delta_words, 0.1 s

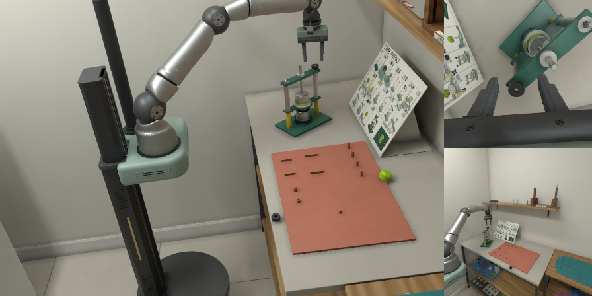R 251 800 1818, 1 100 0, -99 1 12, 52. Base. Camera 1086, -7 54 84, 99 13 0

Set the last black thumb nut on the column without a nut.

R left 17 down 2 near 62 ccw 7 B500500500
